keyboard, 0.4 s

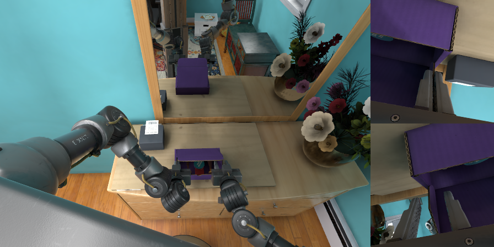R 158 740 353, -2 53 84, -100 -1 -2, 36. L -37 740 351, -2 55 83, -100 0 -2, 3. Base. Head 16 52. Camera 1584, 0 79 62, 100 0 0

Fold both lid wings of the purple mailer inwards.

R> r5 s9 z6
